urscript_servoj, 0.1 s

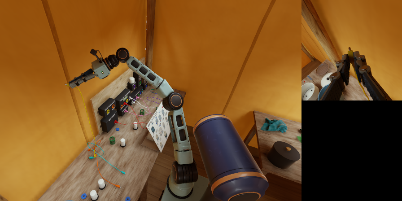R joints 59 46 100 52 -17 67 -36, 655 -4 760, 62 67 -40, 73 -68 0, 12. Torso joints 423. Base. Camera 57 454 1184, 29 -73 -61, -91 -40 5
servoj([1.0225, 0.8007, 1.7408, 0.9066, -0.2888, 1.1746, -0.6346])
rq_move(233)
set_torso([0.423])
set_base([0.000, 0.000, 0.0000])

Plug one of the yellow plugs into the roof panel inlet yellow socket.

rq_move(255)
set_base([0.000, 0.000, -0.0001])
